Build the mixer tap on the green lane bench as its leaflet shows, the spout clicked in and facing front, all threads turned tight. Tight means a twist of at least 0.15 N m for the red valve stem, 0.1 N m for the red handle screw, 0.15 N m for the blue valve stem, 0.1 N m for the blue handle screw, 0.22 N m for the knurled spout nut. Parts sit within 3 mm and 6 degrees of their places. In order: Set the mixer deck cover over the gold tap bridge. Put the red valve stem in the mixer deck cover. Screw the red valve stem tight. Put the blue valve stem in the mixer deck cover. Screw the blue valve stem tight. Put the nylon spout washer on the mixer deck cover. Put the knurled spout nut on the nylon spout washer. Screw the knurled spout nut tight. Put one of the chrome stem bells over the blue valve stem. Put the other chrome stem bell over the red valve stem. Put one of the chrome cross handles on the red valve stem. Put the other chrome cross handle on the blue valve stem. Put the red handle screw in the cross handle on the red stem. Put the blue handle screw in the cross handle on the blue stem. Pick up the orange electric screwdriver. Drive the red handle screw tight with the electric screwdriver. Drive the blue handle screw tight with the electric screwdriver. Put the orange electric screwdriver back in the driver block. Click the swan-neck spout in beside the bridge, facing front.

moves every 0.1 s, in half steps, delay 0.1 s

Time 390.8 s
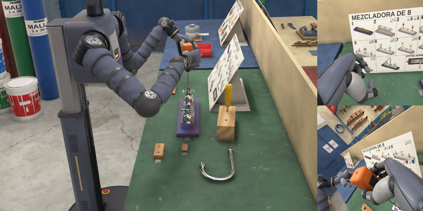C526 R522639672476522594597499525036t517522624i521573625m505573625r487573622l473572609e479641548 L528666744511586451402500479011t518471606i517434608m506457574r490460566l479461559e445681748

R500510500
hold
hold
hold
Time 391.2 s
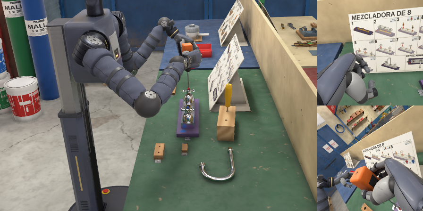C526 R522639672476522594597499525036t517522624i521573625m505573625r487573622l473572609e479641548 L528666744511586451402500479011t518471606i517434608m506456574r490460566l479461559e445681748

Rt497531489r500495499
hold
hold
hold
